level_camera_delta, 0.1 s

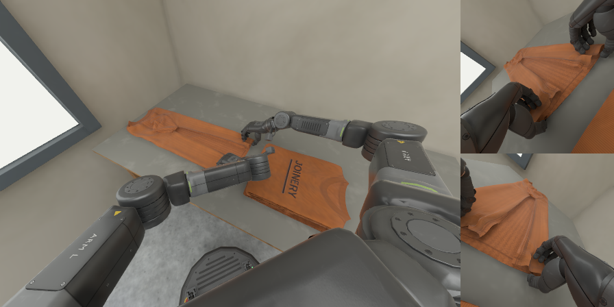R 102 554 540, -12 99 7, -84 -14 53, 33, tips 15 22 124, 21 70 125, 4 70 125, -12 70 121, -27 72 109. L 8 554 365, -9 99 10, 68 14 -72, 32, tips 15 -22 125, 21 -68 126, 4 -70 125, -12 -70 122, -27 -71 109. Base. Head -22 48. Camera 573, 1 77 64, 100 -1 0

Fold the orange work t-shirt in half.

R497502501500500500492t500504500i500496500m500495500r500495500l500495500 L497502503500500500490t500496500i500507500m500505500r500506500l500504500 B500500500
